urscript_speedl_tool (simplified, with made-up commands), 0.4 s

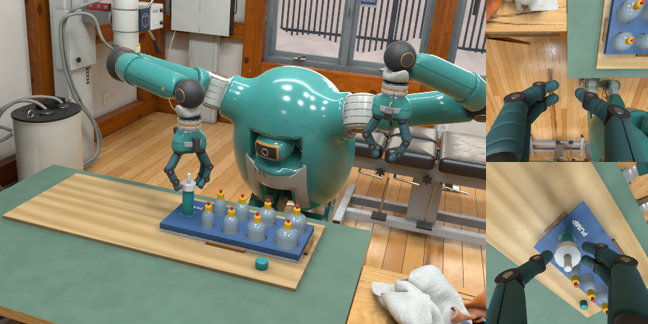R -106 570 1296, 1 100 0, 85 -1 53, 43, tips 0 -31 145, 12 30 147, -12 30 146. L 371 447 1261, 0 100 0, -92 0 39, 24, tips 0 21 145, 12 -20 146, -12 -20 146. Base. Camera 690, 2 36 93, 100 -6 0

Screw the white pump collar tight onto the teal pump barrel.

right: speedl(in_tool([-0.003, -0.001, 0.000, 0.01, 0.00, -1.49]), a=5)
right: rq_move(167)
right: set_thumb([0.000, 0.000, 0.000])
right: set_index([0.000, 0.000, 0.000])
right: set_middle([0.000, 0.000, 0.000])
left: speedl(in_tool([0.000, 0.000, 0.000, 0.00, 0.00, 0.00]), a=5)
left: rq_move(207)
left: set_thumb([0.000, 0.000, 0.000])
left: set_index([0.000, 0.000, 0.000])
left: set_middle([0.000, 0.000, 0.000])
set_base([0.000, 0.000, 0.000])
